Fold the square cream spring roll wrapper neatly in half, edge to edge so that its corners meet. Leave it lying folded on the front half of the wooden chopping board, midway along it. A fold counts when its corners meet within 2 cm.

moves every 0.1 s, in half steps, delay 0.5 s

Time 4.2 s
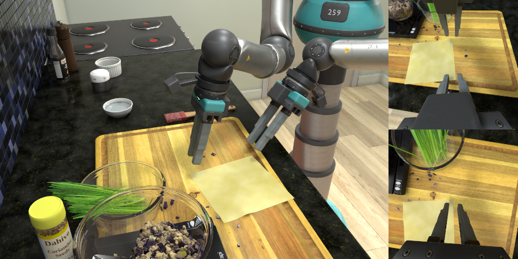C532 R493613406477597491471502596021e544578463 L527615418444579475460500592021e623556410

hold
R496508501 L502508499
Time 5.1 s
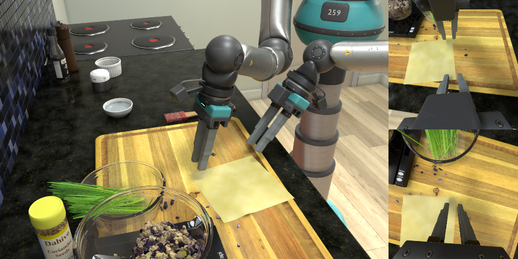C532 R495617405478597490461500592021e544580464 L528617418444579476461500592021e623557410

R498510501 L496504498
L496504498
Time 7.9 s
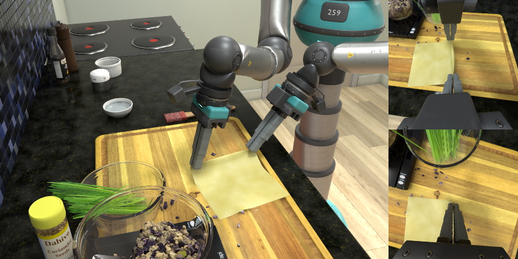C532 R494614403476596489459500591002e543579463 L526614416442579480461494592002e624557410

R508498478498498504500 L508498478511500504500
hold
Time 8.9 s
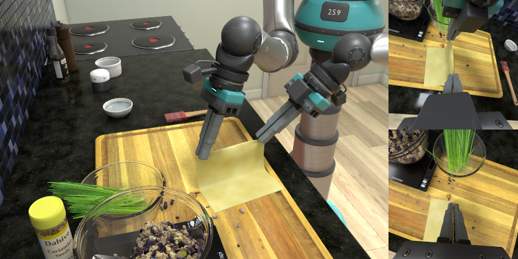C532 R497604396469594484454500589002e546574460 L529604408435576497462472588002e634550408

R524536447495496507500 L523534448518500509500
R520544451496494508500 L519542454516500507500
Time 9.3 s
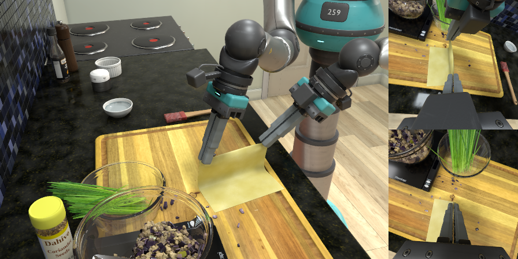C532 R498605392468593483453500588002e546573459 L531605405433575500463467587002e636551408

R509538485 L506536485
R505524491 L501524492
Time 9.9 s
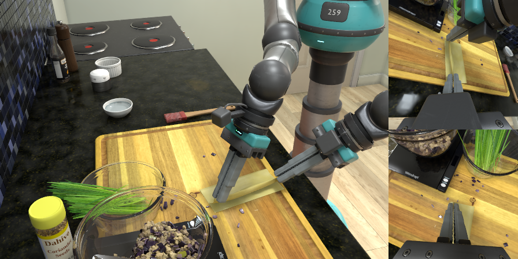C532 R504618379462590478449499586002e546569457 L536618392428568512466450580002e639561411

hold
R500498500500500500507 L500498500502500499507
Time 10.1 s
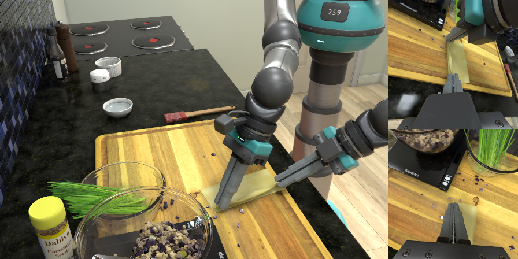C532 R505620379462590478448500586002e546568457 L536620391428568512466450580002e639563412

R502496499 L500496497
R503490495 L502492496500500500500
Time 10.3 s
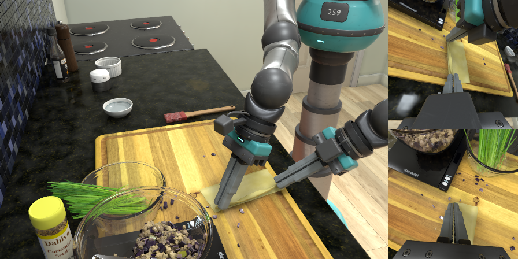C532 R504620379462590478448500586002e546568457 L536620391428568512466450580002e639563412

R506482495500500500509 L506484495500500500510
R516462497 L516462497
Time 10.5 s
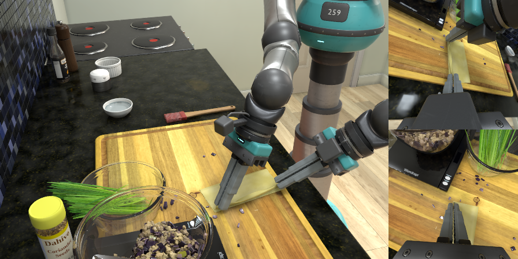C532 R505621379462590478448500586002e546568457 L536620391428568512466450580002e639563412

R524444504500500500515e514506502 L525440503500500500515
R530428515e509518508 L531426513e546456496
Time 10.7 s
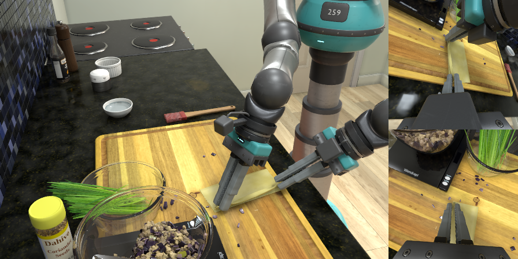C532 R505620379462590478449500586009e546568457 L536620391428568512466450579008e639563412

R533426525500500500516e506520508 L534426524500500500515e549454497
R529438523e503514507 L528438526
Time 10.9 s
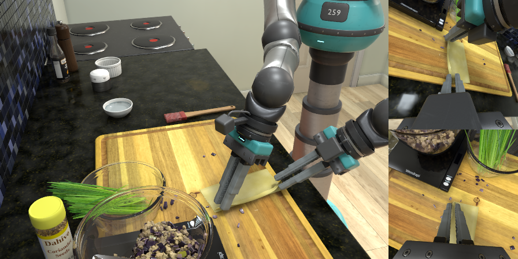C532 R505619378462590478449500586013e546567457 L536619391428568512466450580013e639563412

R522458518e498508504 L521458519
R509480511 L509478511500502500500
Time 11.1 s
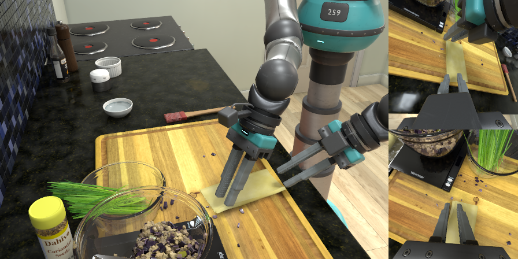C532 R507614378462590477449500586022e547567456 L538614391428568512466450579023e641561411

R501494504
hold
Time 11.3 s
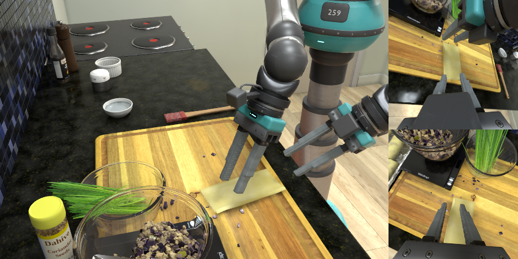C532 R510606380462590477449500586036e548568457 L542606392428568512466450579036e645556411

hold
hold
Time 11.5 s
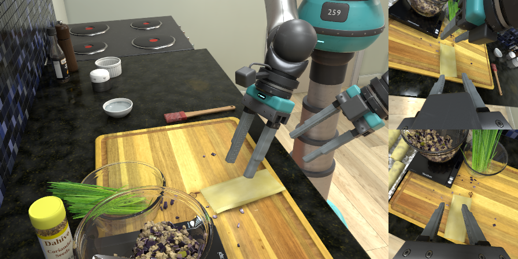C532 R513600382462590477448500586042e549570458 L545600395428568512465450579042e650552411

hold
hold
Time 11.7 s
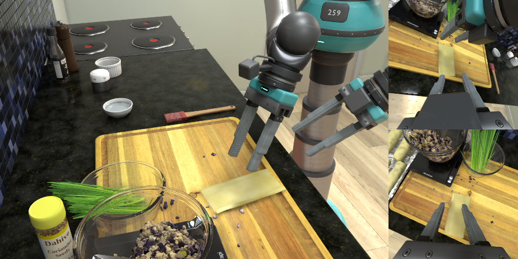C532 R514599383462590477449500586042e548571458 L546598396428568512466450580042e652551411

hold
hold
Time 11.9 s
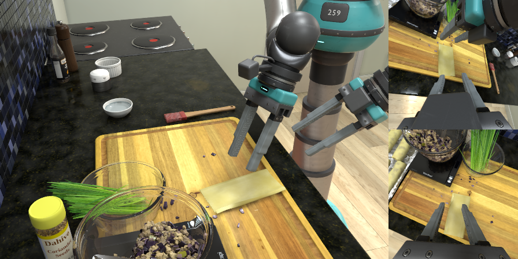C532 R514599383462590477449500586042e548571458 L546598396428568512466450580042e652551411

hold
hold
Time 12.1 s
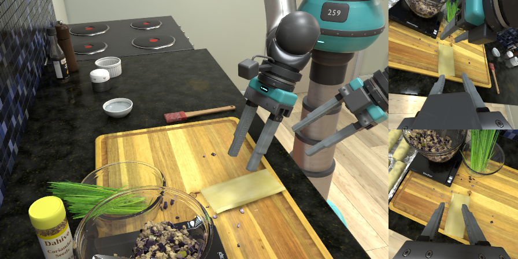C532 R514599383462590477449500586042e548571458 L546598396428568512466450580042e652551411

hold
hold
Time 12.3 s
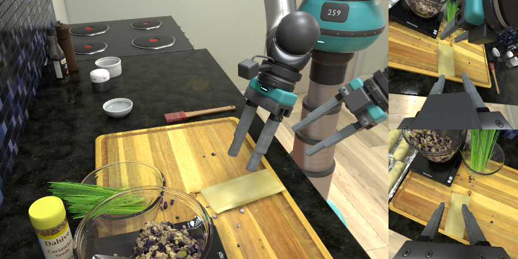C532 R514599383462590477449500586042e548571458 L546598396428568512466450580042e652551411

hold
hold
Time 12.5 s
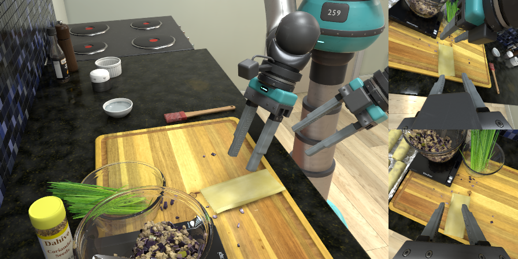C532 R514599383462590477449500586042e548571458 L546598396428568512466450580042e652551411

done
